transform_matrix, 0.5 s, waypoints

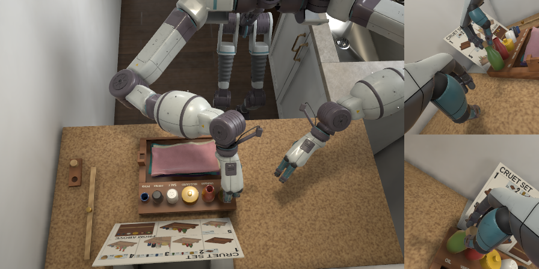R 778 -161 166, 1 1 -100, 100 2 1, 17, tips 21 37 153, 30 75 155, 5 75 154. L 710 40 132, 23 -19 -95, -72 62 -30, 40, tips 21 -28 153, 30 -88 155, 6 -88 154. Base. Camera 1051 -296 1214, -41 4 -91, 2 100 3
right matrix: -0.017 1.000 0.012 0.778 1.000 0.017 0.009 -0.161 0.009 0.012 -1.000 0.166; gripper: 0.017; thumb: 0.021 0.037 0.153; index: 0.030 0.075 0.155; middle: 0.005 0.075 0.154
left matrix: -0.651 -0.723 0.234 0.710 -0.759 0.622 -0.191 0.040 -0.008 -0.302 -0.953 0.132; gripper: 0.040; thumb: 0.021 -0.028 0.153; index: 0.030 -0.088 0.155; middle: 0.006 -0.088 0.154
base: 0.000 0.000 0.000

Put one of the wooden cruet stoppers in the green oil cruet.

right matrix: -0.017 1.000 0.011 0.777 1.000 0.017 0.009 -0.161 0.009 0.011 -1.000 0.156; gripper: 0.001; thumb: 0.024 0.069 0.141; index: 0.029 0.053 0.146; middle: 0.006 0.064 0.149
left index: 0.030 -0.087 0.155
